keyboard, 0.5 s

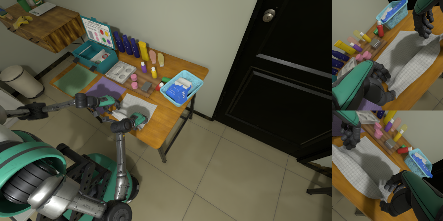R -218 783 381, 0 100 -1, 36 1 93, 31, tips 15 23 124, 21 69 126, 4 70 125, -12 70 121, -28 73 109. L -376 784 487, -1 100 0, -74 0 -67, 33, tips 15 -23 124, 21 -71 125, 4 -70 125, -12 -70 122, -28 -72 109. Base. Camera 1528, -6 86 51, 100 7 0

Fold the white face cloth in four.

R> d22 r11 w35 q5 x11 thumb 0 4 -1 index 0 -3 -1 middle 0 -1 0 ring 0 -1 0 little 0 -3 0 L> d21 r12 w27 q5 x10 thumb 1 -7 -1 index 0 3 0 middle 0 3 -1 ring 0 1 0 little 0 3 0
